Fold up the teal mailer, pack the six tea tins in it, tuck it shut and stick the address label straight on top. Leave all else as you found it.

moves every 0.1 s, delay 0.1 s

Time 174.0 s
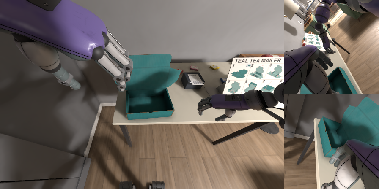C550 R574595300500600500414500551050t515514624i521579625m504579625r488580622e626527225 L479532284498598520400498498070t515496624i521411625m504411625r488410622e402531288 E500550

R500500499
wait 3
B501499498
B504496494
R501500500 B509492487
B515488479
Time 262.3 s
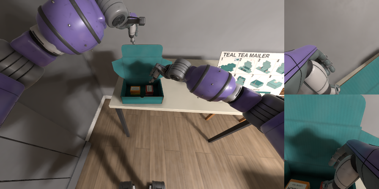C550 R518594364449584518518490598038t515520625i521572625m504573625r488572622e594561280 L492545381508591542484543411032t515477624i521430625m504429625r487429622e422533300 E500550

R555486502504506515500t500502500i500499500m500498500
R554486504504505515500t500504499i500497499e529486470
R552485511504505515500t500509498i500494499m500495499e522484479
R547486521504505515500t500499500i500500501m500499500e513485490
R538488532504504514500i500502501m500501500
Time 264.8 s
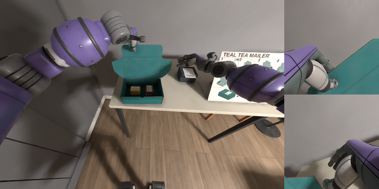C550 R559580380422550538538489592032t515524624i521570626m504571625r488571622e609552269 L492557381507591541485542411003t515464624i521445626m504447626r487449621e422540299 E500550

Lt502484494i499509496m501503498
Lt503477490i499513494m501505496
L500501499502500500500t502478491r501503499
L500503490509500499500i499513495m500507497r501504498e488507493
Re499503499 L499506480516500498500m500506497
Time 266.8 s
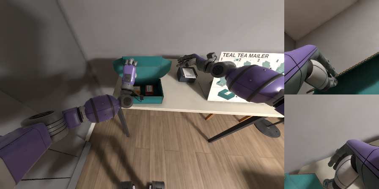C549 R559580380422550538538489592032t515524624i521570626m504571625r488571622e609553269 L491576372516508598497600492002t515461624i522445626m504443627r486444624e422578283 E500550

Lt500501499i500500499m500501498r500500499
Lt500501499i500500499m500501498r500500499
Lt501504499i500496499m500498498r501498498
L500504501t501510500i499491498m501494498r501493499
Lt500507501i499491498r501493498
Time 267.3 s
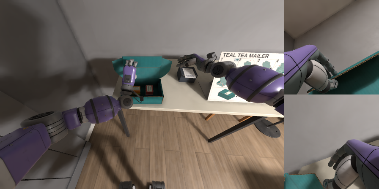C550 R559580380422550538538489592032t515524624i521570626m504571625r488571622e609553269 L492578371517511598498599489011t515465624i522440627m503438627r486439624e422578282 E500550

Li499493498m501497498r501493498
Li499497499r502497497
Lt500499500
L500501499t500503500i499497500m500499499r502497498
L498496488r500498500
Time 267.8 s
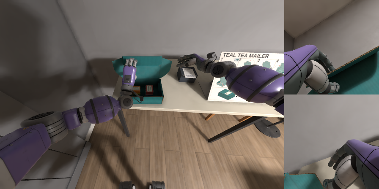C550 R559580380422550538538489592032t515524624i521570626m504571625r488571622e609553269 L492579371517512598498599489027t515472625i521430624m504430625r488430620e422578282 E500550

L495491476499500499500t500505500i499497501r499499501
R500500500 L490491472495501496500t500503500i500499501r499501502
L485496475489502493500i501501501m500502500
L481503485484503490500i501503500e474493486
L479508494480504487500e475490488
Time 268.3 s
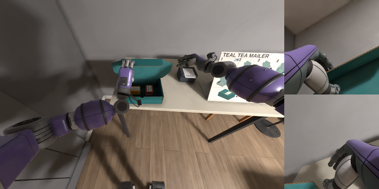C550 R559580380422550538538489592032t515524624i521570626m504571625r488571622e609553268 L488576361519519596503598481034t515477625i520427625m504428624r488428622e413578276 E500550

L476509502478504485500r500502500e476487490
L476507505478504484500m500502501e477485491
L474504508479503484500r499504499e477482493
L473501511479503484500e478478494
L472499514479504484500r500500499
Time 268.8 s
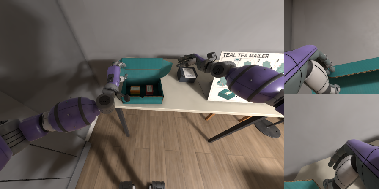C550 R559580380422550538538489592032t515524624i521570626m504571625r488571622e609553268 L476579361534546582523580445033t515477625i521429625m504428626r488429622e400571271 E500550

L469496515479504483500r500499500
L466496514479504483500m500499500
L462496515480505482500
L460500516481506481500
L460503518482506481500
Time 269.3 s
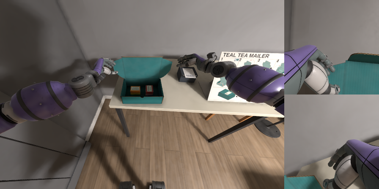C550 R559580380422550538538489592032t515524624i521570626m504571625r488571622e609553268 L461579368556559558537545419033t515477625i521429625m504430626r487429621e390557267 E500550

L469503521487505484500
L479502523491505488500
L487504524493505490500
L487502524494504491500
L491500515496501494500
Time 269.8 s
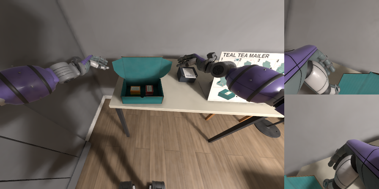C550 R559580380422550538538489592032t515524624i521570626m504571625r488571622e609553268 L448580378576552539536516408033t515477625i521429625m504429626r487429621e388544272 E500550

L495499506
hold
hold
hold
L500500500
R495500500t500502500i500498500m500499500r500498500 L504500500t500499500i500501501m500501500r500501500
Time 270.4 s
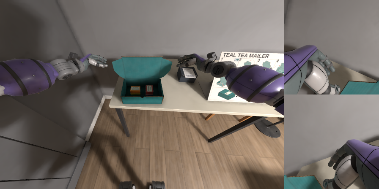C550 R559580380422550538538489592032t515524624i521570626m504571625r488571622e609553268 L445580382579550536536511407033t515477625i521429625m504429626r487429621e390539276 E500550

R487500500t500506499i500496499m500498499 L512500501500501500500
R481500501t500504500i500495500m500495500r500495500 L519500501t500494500i500504500m500506500r500504500
R479500501t500503500i500495500r500495500 L522500501i500507500r500504500
R479500500t500502501m500496501r500495500 L522500500t500494500i500507500m500506500r500504500
R478500499t500502500i500496500m500495500r500495500 L522500500t500495500i500506500m500505500r500504500
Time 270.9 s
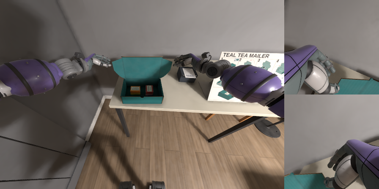C550 R552580380422550538538489592023t515528624i521566625m504567625r488567622e607555270 L452580382579550535535511407024t515473625i521433626m504434626r487432621e392542277 E500550

R483500500t500503500i500495500m500495500r500495500 L516500500t501494499i500503499m500503499r500508500
Rt500504500i500495500m500494500r500495500 L509500500t500498500i500504500m500503500r500501500
R498501500i500495500m500495500r500495500 Lt500495500i500506500m500505500r500505500
Rt500504500i500495500m500495500r500495500 L500500500i500505500r500505500
Rt500504500i500495500m500494500r500495500 Lt500495500i500507500m500506500r500505500
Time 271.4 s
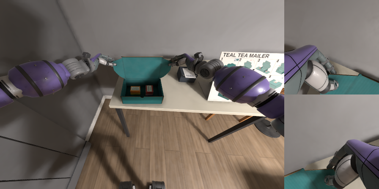C550 R546580381422550538538489592013t515531624i521560625m504560626r488560622e604559271 L459580382579550535535511407013t515467624i521440626m504439625r487438621e394546278 E500550

Rt500504500i500494500m500495500r500495500 Lt500495500i500506500m500506500r500505500
Rt500504500i500494500m500494500r500495500 Lt500495500i500506500m500506500r500505500
Rt499504500m500499499r500496500 Lt500496499i500504499m500501499r500507500
Rt500501499i500498499m500499499r500499500 Lt501487495i499507497m500502498r500507500
R500500500t501510496i499494497m500497498r500498499 Lt502479491i499511495m500504497r501503499
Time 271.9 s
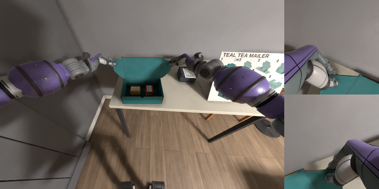C550 R546580380422550538538489592002t515536625i521552626m504553626r488553622e604559271 L458580382579550535535511407002t515463625i521447626m504446626r487446622e394546278 E500550

Rt502518493i499490495m500494498r500497499 Lt503476489i499512494m500505497r501505498
Rt502521492i499491496m500494498r500497499 Lt503476490i499512495m500506497r502506497
R497501495500503500500t502518494i500494497m500498499 L502502496500497499500t502477490r501505498
R494502488501509502500i500495497 L505502488501491498500e497528486
R493502482502514503500t502518493i500494497 L506502482501485497500
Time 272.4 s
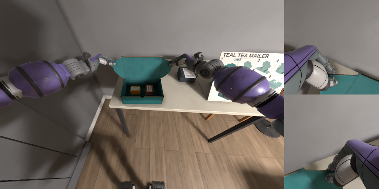C550 R545580380423550539539489591000t515536624i521549625m504550624r488550621e604560270 L459580381579550536536511407000t515461624i521448625m504447625r487447622e393547277 E500550

R490503479503519504500t502520492i499493496m501497498 L509503478502481496500
R486504477503522504500t503522491i499491495r500498499 L513504476503478495500
R482504475504525504500t503522491i499490495m501496498 L518505474504476495500
R478505474505526504500i499490495 L523506473504475495500t502478491i499514494m501505498r501505498
R476506476505525504500i498490495 L525507476505476496500e535540503
